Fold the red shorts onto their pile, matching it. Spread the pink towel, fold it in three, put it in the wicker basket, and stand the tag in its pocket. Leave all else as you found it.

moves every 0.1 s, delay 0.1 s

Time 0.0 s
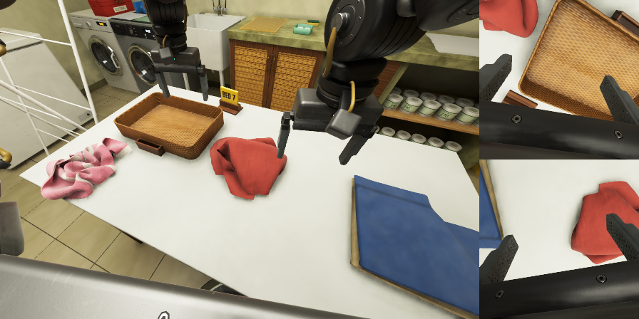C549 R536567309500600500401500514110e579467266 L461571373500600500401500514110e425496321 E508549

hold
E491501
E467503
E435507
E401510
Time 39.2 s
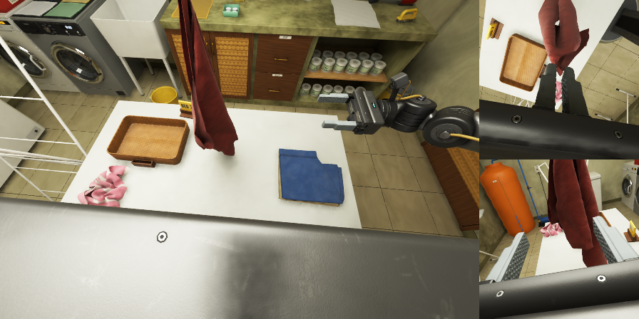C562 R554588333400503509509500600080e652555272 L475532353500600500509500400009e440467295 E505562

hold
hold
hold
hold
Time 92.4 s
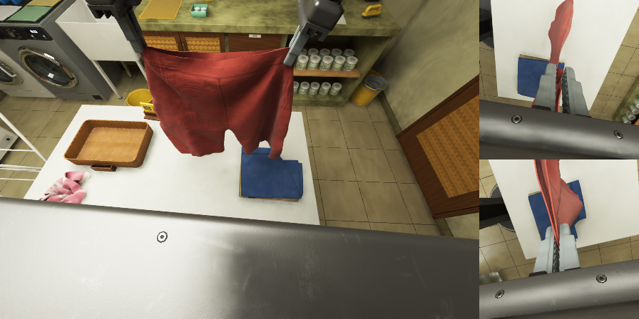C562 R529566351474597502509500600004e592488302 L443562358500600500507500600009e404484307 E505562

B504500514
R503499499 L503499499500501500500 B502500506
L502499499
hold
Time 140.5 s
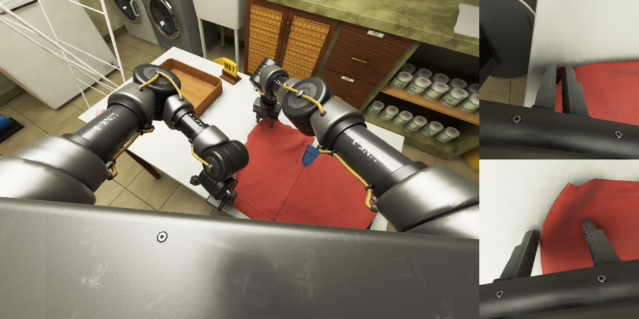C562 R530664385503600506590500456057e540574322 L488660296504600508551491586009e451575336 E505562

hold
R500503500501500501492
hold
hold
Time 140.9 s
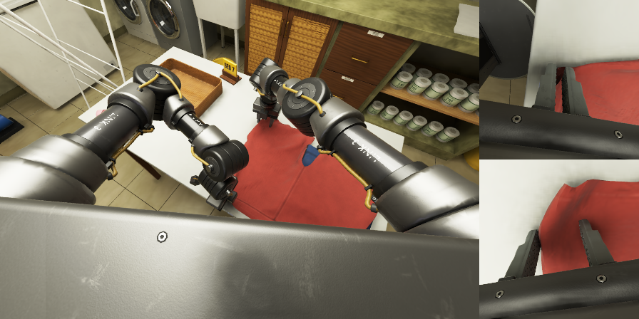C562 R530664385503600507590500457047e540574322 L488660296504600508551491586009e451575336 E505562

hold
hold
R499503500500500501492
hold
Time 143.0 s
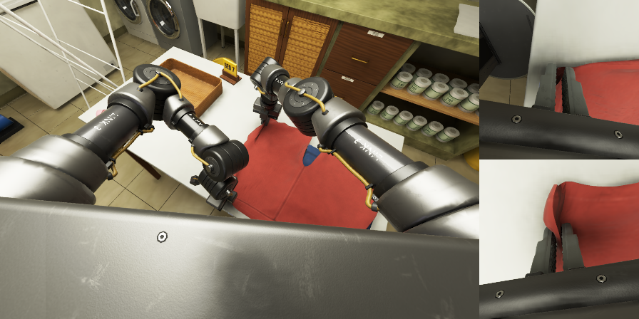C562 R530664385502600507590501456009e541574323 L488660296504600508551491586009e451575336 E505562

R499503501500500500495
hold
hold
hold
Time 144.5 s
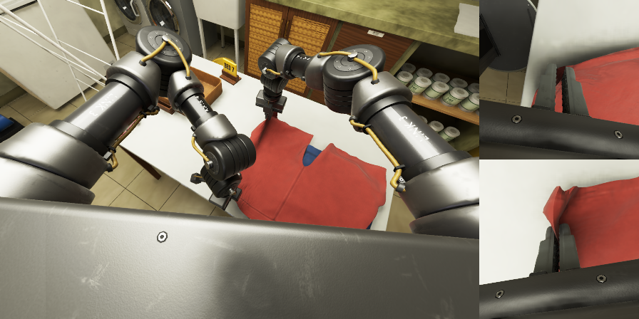C562 R533651384505599510591499459004e557561328 L492648294504600508547491588009e461557337 E505562

R507472497502498499500 L508476497500497499500
R510472495503497500500 L513479495498497498500
R513472493504496503500 L517482493497497497500
R515473492505495504500 L519484492497497496500
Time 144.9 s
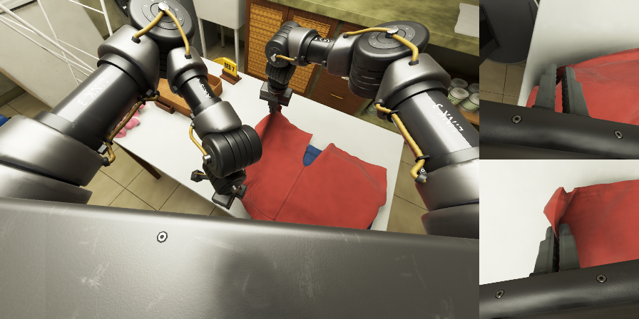C562 R536640382506599514593500463004e567552329 L496639292506600506543492590009e466545336 E505562

R516473492506495505500 L520484493497497495500
R516473493506495505500 L520484493497497495500
R515473493506495504500 L519484493497497495500
R515473492506495504500 L519484492497497495500
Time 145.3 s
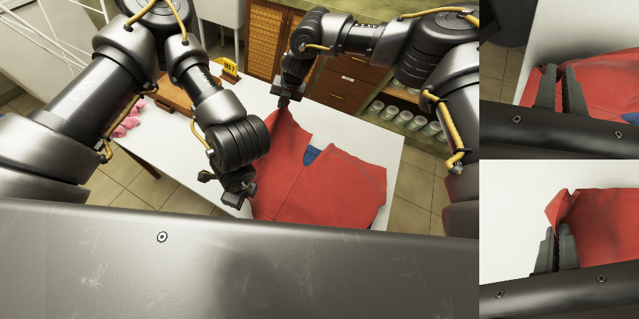C562 R542629379498597522595509469004e585544327 L504633289511599503538493592009e467541335 E505562

R514474492506496504500 L518485493497497495500
R510483495503497503500 L512491495
L506496498
hold
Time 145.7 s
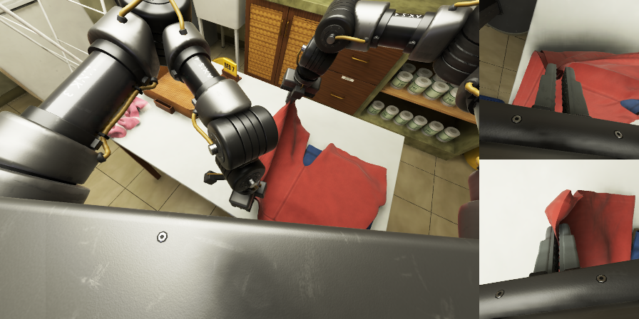C562 R547621377493596528596515475004e598540323 L510628287516599500535494593009e468537335 E505562

hold
R499500500
hold
hold
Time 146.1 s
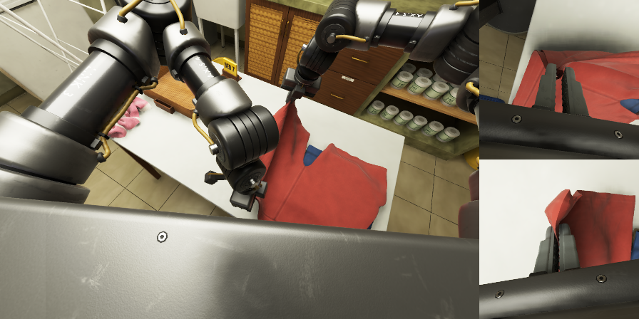C562 R547621377493596528596514475004e599539322 L510628287517599500535494593009e469537334 E505562

hold
R500500500
hold
hold
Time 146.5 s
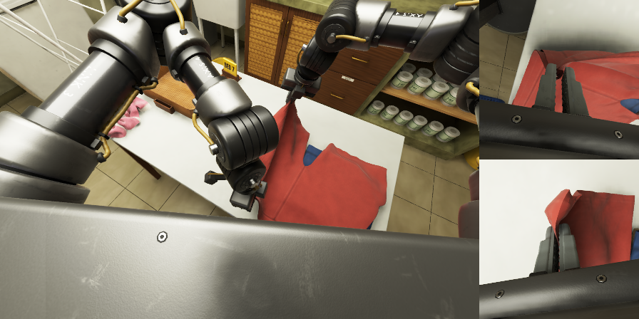C562 R547621377493596528596514475004e599539322 L510628287516599500535494593009e469537334 E505562

hold
hold
B500500494
B500500481
R501499499 B500500465
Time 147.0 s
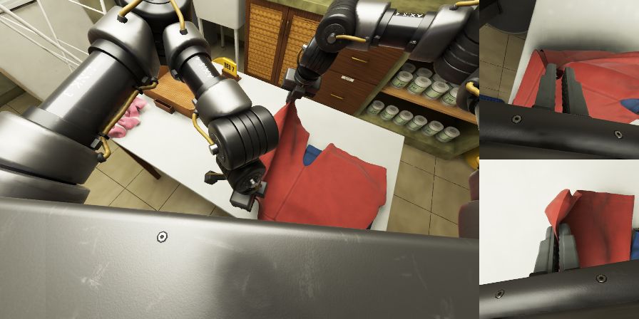C562 R547621377493596528596514475004e599539322 L510628287516599500535494593009e469537334 E505562

R503499499 L502500499 B500500450
R504499499 B500500440
B500500432
R501500499 B500500429
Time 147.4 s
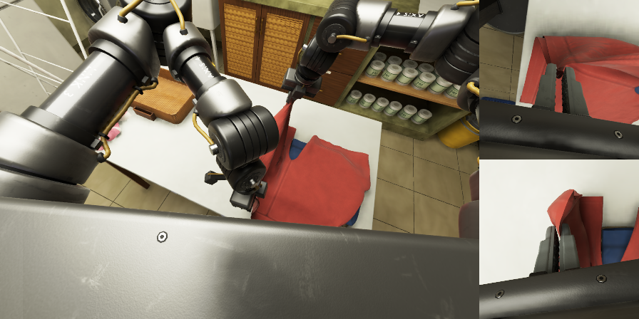C562 R548621377493596528596514475004e599539322 L510628287516599500535494593009e469537334 E505562

L500499499 B500500430
B500500434
B500500443
B500500454
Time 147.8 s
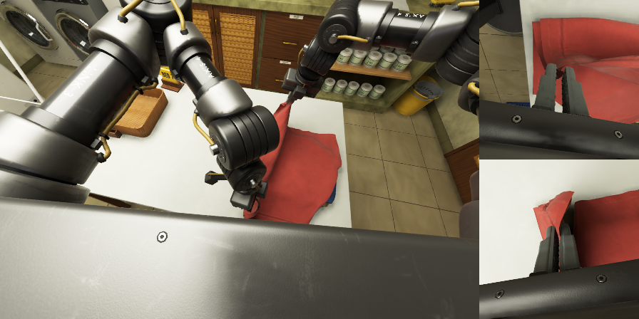C562 R548621377493596528596515475004e600539322 L510628287516599500535494593009e469537334 E505562

R498499501 B500500469
L498500500 B500500485
R496499501
hold
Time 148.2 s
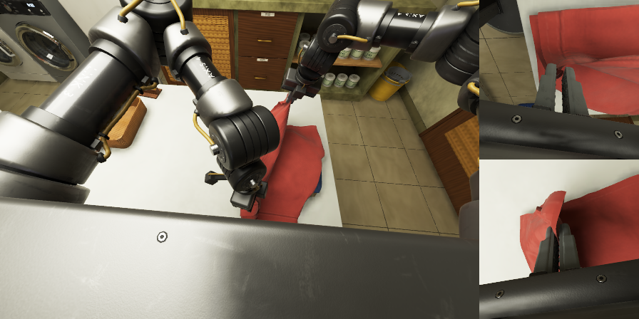C562 R547621377492596528596515475004e599539322 L510628287516599500535494593009e468537334 E505562

R499500500 L499500500
hold
hold
hold
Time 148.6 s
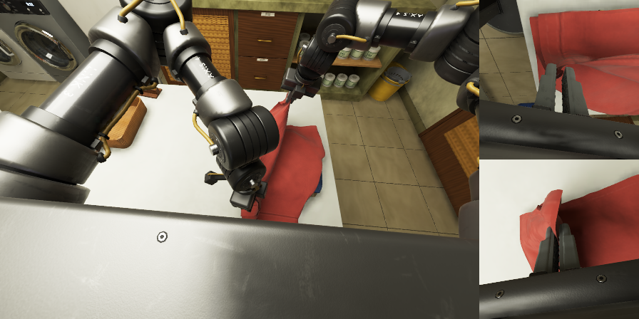C562 R547621377493596528596514475004e599539322 L510628287516599500535494593009e469537334 E505562

hold
hold
hold
hold
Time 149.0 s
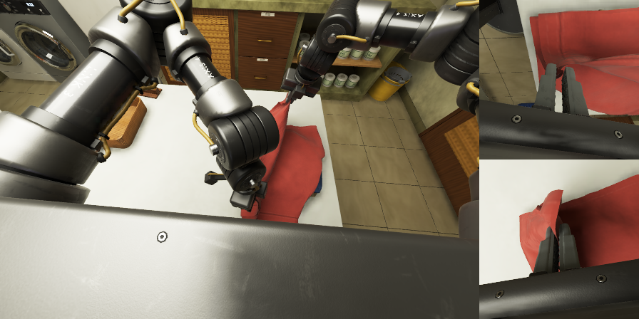C562 R547621377493596528596514475004e599539322 L510628287516599500535494593009e469537334 E505562

R499500500
R498500500 B500500498
R497500501 L500500500 B500500495
R496499501500499500500 L502500499500501500500 B500500493
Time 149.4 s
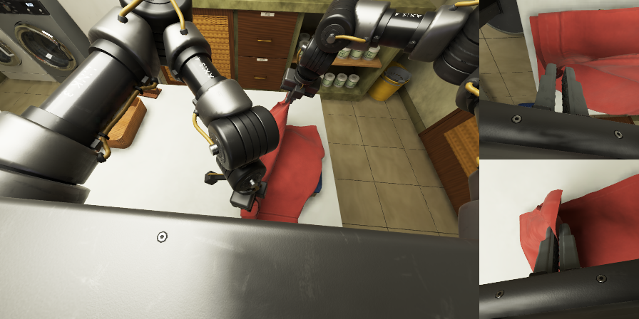C562 R547621377493596528596514475004e599540323 L510628287516599500535494593009e469537334 E505562

R495499501 L503500499 B500500491
R493499502500498500500 L503500499500501500500 B500500488
R491500503 L502500499500501500500 B500500486
R488500504500498500500 L502500499 B500500484
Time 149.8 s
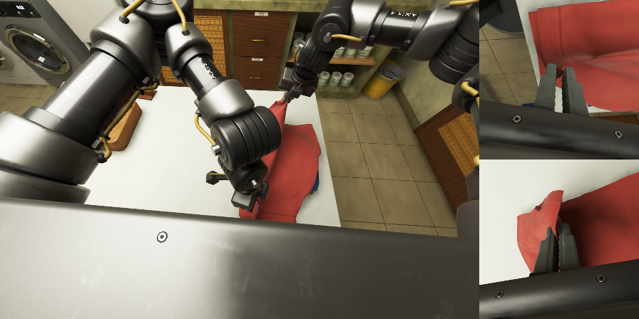C562 R544621378492596527596514477004e597540324 L511628287516599500536494593009e469537334 E505562

R485500504500497500500 L502499500500501500500 B500500483
R483499504501497500500 L502499500500501500500 B500500481
R481499504501497500500 L502500499500501500500 B500500480
R479499505500496500500 L502500499500501500500 B500500479
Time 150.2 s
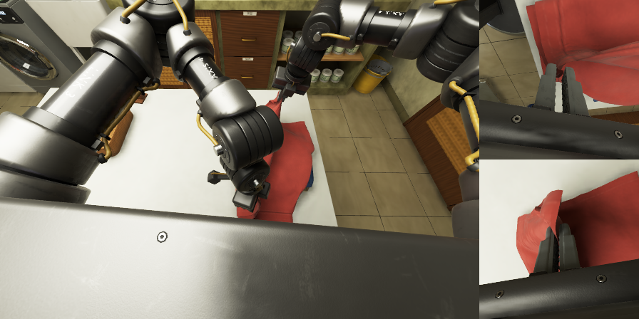C562 R539621379491596528597514480004e592540325 L512628287516599500538494592009e469537333 E505562

R477500505500496500500 B500500478
R475500505500496500500 L501500500500501500500 B500500477
R474500505500496500500 L501500500 B500500476
R474499505500495500500 B500500476
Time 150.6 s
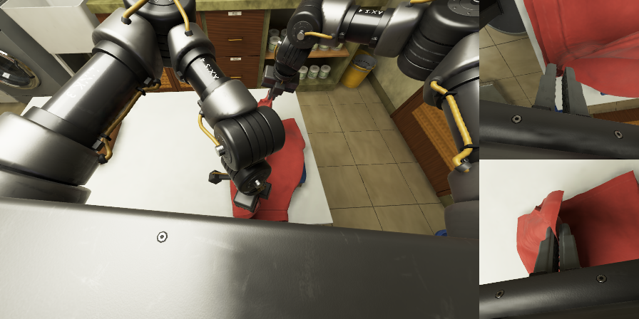C562 R529621381490596527598514486004e584540327 L512628286516599500539494592009e469538333 E505562

R473500504500495500500 L501499499 B500500476
R472500504501495500500 B500500477
R471500503501495500500 B500500477
R471499502500495500500 L499500500 B500500478
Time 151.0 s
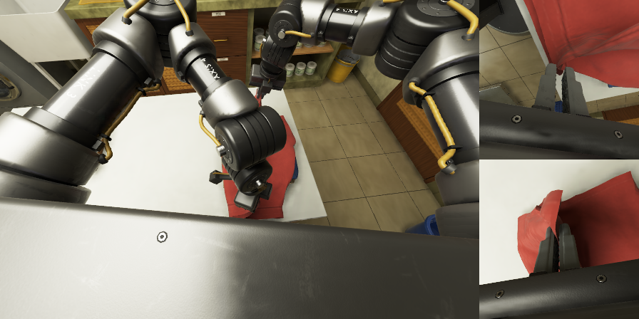C562 R519621383488596526599514493004e574541329 L513628286516599500539494592009e470538333 E505562

R472499502500495500500 B500500479
R473499502500495500500 L499500500 B500500480
R475500501500496500500 L499500500 B500500481
R476500501500496500500 L499500500500499500500 B500500483
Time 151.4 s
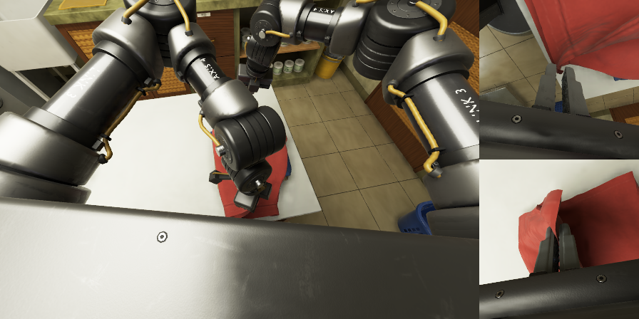C562 R508621384486596525599514500004e564541329 L512628286516599500539494592009e470538333 E505562

R478500501501496500500 L498500500 B500500485
R478499500501496500500 L498500500500499500500 B500500487
R481500500500497500500 L498500501 B500500489
R483500500500497500500 L498500500500499500500 B500500491
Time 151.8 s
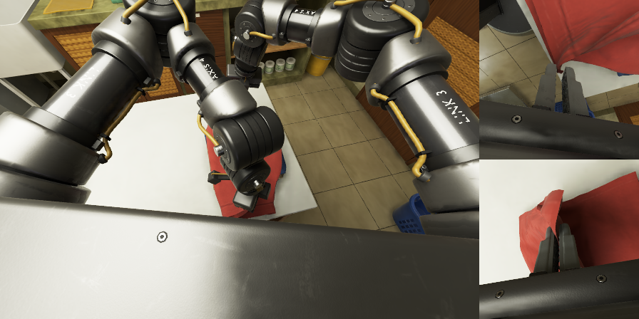C562 R499621384485596525599514505004e555541329 L512628287516599500538494592009e470538334 E505562

R486500500 L497500500 B500500493
R489499499500498500500 L497499500500499500500 B500500496
R491499499 L497499501500499500500
R493499500500499500500 L497500500500498500500
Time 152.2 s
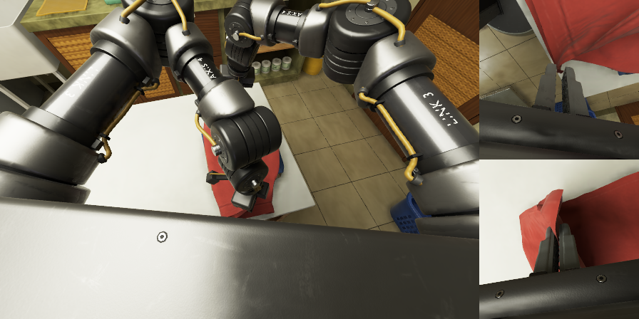C562 R494621384484596524599514508004e549542327 L511628287516599500537494593009e469537334 E505562

R494500500500499500500 L498500500
R496500500 L499500500
hold
hold
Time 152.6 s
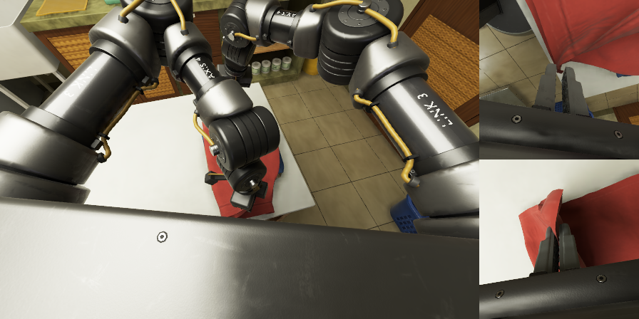C562 R492621384484596524599514509004e547542327 L510628287516599500535494593009e469537334 E505562

hold
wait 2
R508506501499499501500 L506506500500497501500
R517511502498498502500 L512512500501495502500
R523515502497498503500 L517516500501493502500
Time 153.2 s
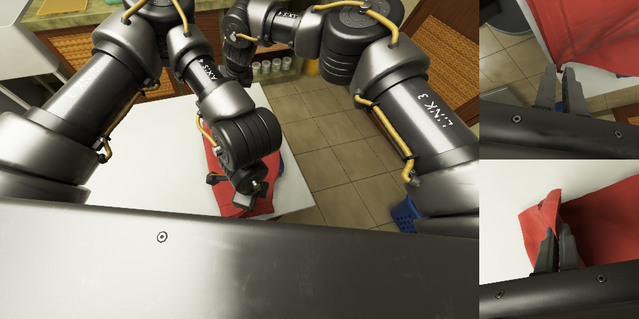C562 R494622384483596523598515510004e548542327 L512630287515599501533494594009e470538334 E505562

R524515503497498504500 L518516500501493502500
R523515502497497504500 L517515500501493502500
R521515502497497503500 L515515500502493502500
R521515502497498503500 L515515499502493502500
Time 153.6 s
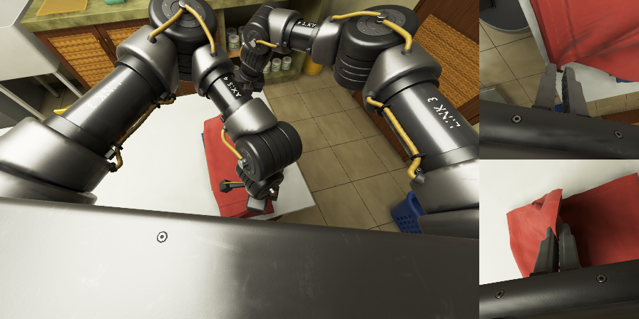C562 R502628385478596518597520512004e557546329 L518636287512599504524494597009e477543331 E505562

R522516503497498503500 L516515499501493502500
R520518502499498501500 L514516499500495502500
R516520502500498500500 L511516500499498501500
R512522500501498499500 L509517499
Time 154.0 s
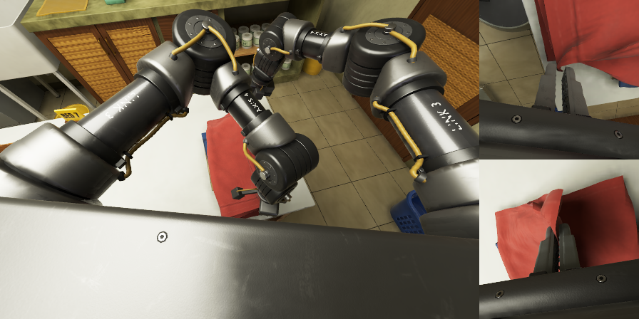C562 R510635386475596515596523515004e564551329 L523642287509599506517493598009e484548327 E505562

R512521501501498498500 L508516499499500500500
R513521501 L509516499498500500500
R514522501501499498500 L509516499
R514522501501499498500 L509517499
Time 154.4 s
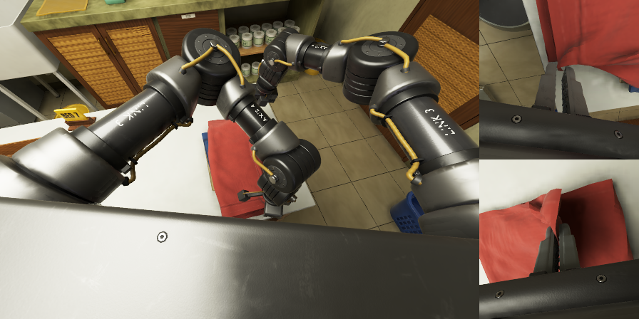C562 R516644386477596515596521517004e566556329 L527649287508600504517495598009e486554326 E505562

R512521501501498499500 L509516499499500500500
R508514500 L505510499
hold
hold
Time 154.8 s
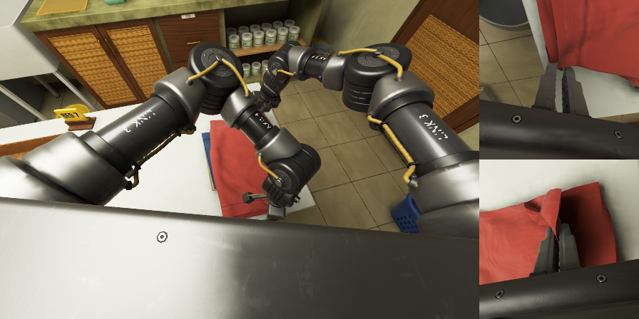C562 R519651387477596516596520519004e568560328 L530654286508600502517496599009e487559325 E505562

R500499500500500499500
L500500500
hold
hold
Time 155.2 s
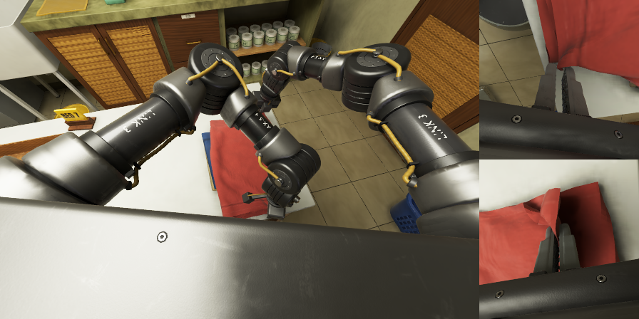C562 R520650387478596516596519519004e567560328 L530654286508600503517496599009e487559325 E505562

hold
R502503500500500501500 L502503499500500499500
R505506501 L504506498500500498500
R507508502500500502500 L506508498500500497500
R507508502 L506508498501500497500
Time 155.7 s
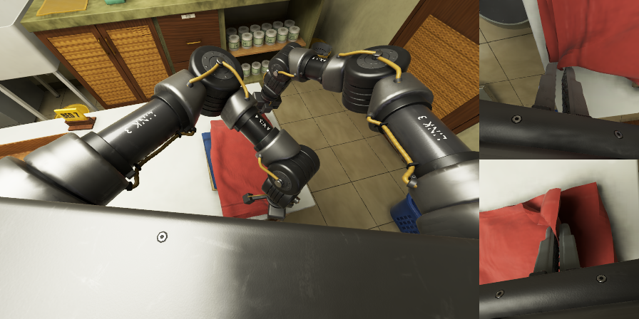C562 R521652387477596515596520519004e568561328 L531655286510599502517496599009e487560325 E505562

R506508501499500502500 L506508499501500497500
R505507501 L505507498e500511498
R504504501500500501500 L503504499500500498500
L501502499500500499500
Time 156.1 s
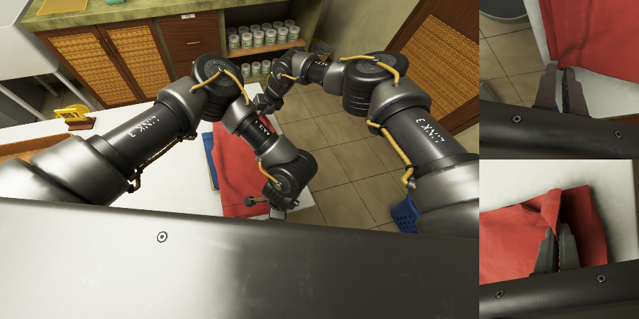C562 R523655388475596514596522519004e569563328 L533658286513599503517494598009e487563324 E505562

hold
R500500500
hold
R500500500500500500511 L500499500500500500510
L500499500500500500504
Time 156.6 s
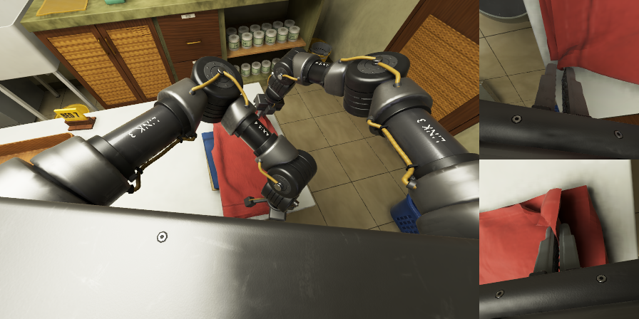C562 R523655388475596515596522519004e570564328 L533659286513599504517494598009e487564324 E505562

hold
hold
hold
hold
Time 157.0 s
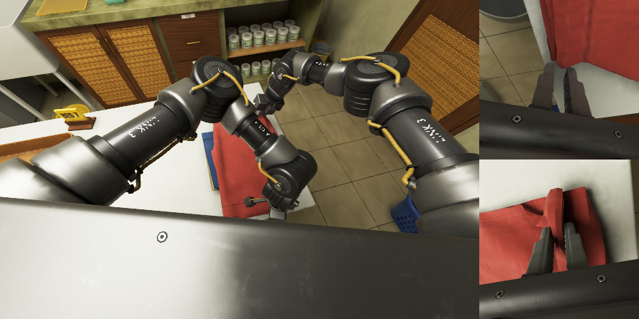C562 R523655388475596515596522519015e570564328 L533658285513599504517494598013e487564324 E505562

R500500500500500500515 L500500500500500500513
hold
hold
hold
R499500500500500500515 L500500500500500500513
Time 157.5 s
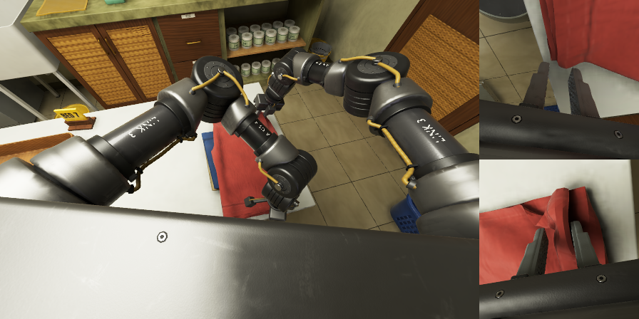C562 R523655388475596515596522519030e570564328 L533658285513599504517494598026e487564324 E505562

hold
hold
hold
hold
R506499501 L498495500500500500505
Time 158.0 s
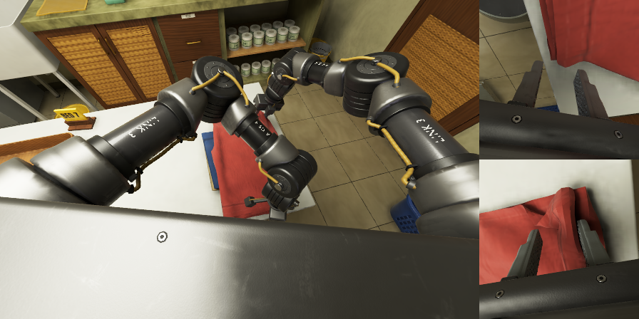C562 R523655388475596515596522519045e569564328 L533658285513599504517494598039e487564324 E505562

R512499502 L496491501500500500510
R516499503 L496488502
R516500503 L496488503500500500504
R515499504 L496487502
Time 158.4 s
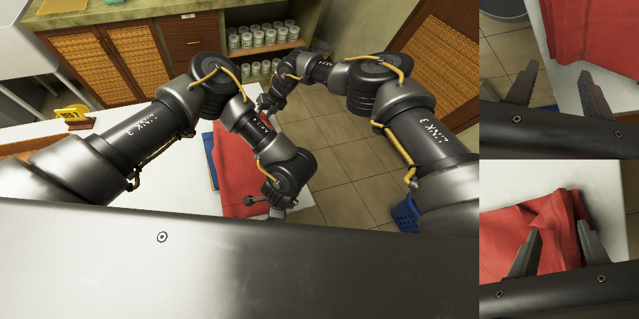C562 R527655388475596515596522519045e572564328 L532656286514599504517494598049e486562325 E505562

R515499504 L495488502500500500505
R515499504 L495488502
R515497503500500500508 L495488502500500500503
R513487499 L491489502500499501500
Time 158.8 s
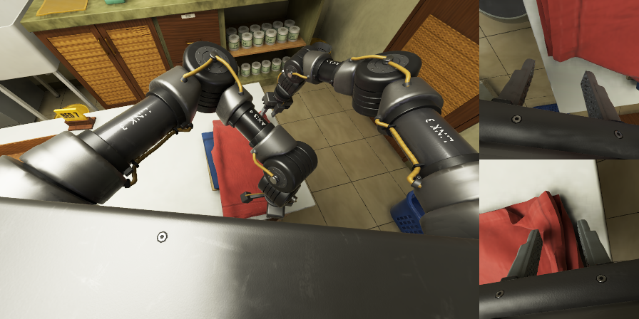C562 R533655390475596515596523519045e575563327 L530651287514599504517494598058e485558327 E505562

R510475494500500500515 L485491503
R509467491 L478493502499498502500
R508468487 L475495502499497502503
R507477475498502498500 L474495502499497502500
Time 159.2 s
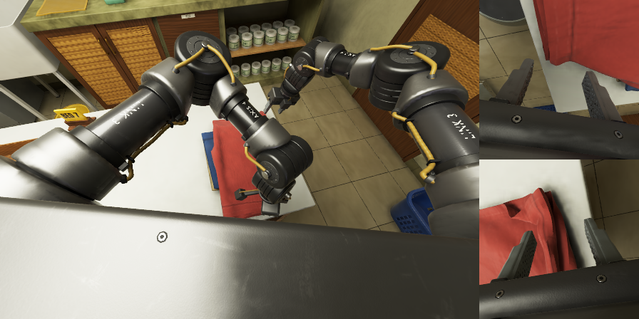C562 R537647388475596515596523519061e583557327 L525647288512599503515495599061e481555329 E505562

R505488461497504496504 L474495503499497502500
R503494452496505495500e525489494 L473495502499497503500
R503495451496505495500 L473495502499497503504
R503495451496505495500 L473495502499497503500e486492506
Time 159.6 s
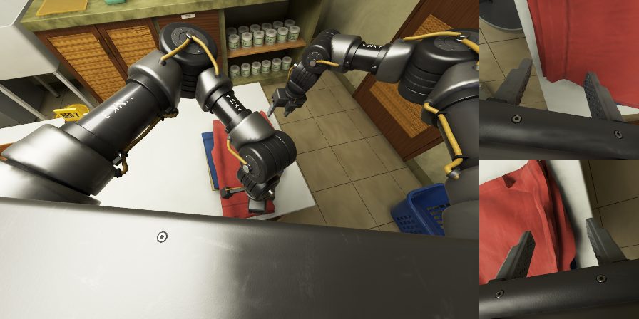C562 R539640375479597513597519514065e594552325 L515645289509600503511496599064e475554332 E505562

R503495450495505495504 L474495502499497502500e486491505
R503495450495506495500 L474495502499497502500
R503495450495506495500 L474495502499497502503
R503496451496505495500 L473495502499497503500e488487505
